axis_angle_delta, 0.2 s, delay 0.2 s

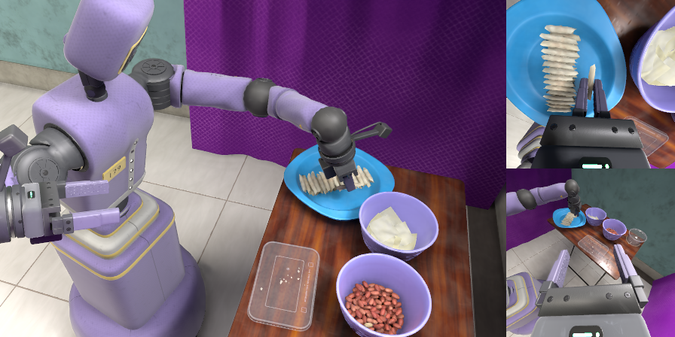R 350 -204 297, 56 79 -25, 83 -50 26, 68. L 550 219 63, 26 25 -93, 69 -73 0, 9. Camera 708 -415 718, -38 60 -70, 85 53 0

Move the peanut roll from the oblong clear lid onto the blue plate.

right position: 0.0 0.0 0.0; rotation: -0.58 -0.80 0.14 0.1
left position: -0.1 -0.1 -0.6; rotation: 0.25 0.01 -0.97 0.2
